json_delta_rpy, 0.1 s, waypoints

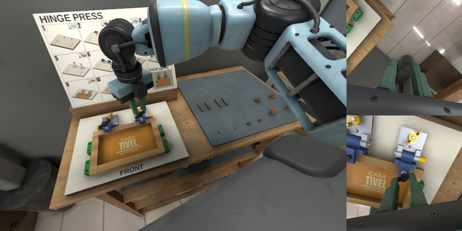R 521 -67 114, 0 0 -100, 36 -93 0, 20. L 401 308 244, 0 0 -100, -42 91 0, 25. Base. Head -26 48. Camera 198 -35 422, 60 -29 -74, -44 -90 0

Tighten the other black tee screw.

{"right": {"position": {"x": -0.1, "y": 0.5, "z": 0.0}, "rotation": {"roll": 0.3, "pitch": -0.4, "yaw": 45.4}}, "left": {"position": {"x": 0.1, "y": 0.3, "z": -0.4}}, "base": {"forward": -0.3, "left": 0.3, "turn_left": 0.0}, "head": {"pan": 0.1, "tilt": 0.0}}
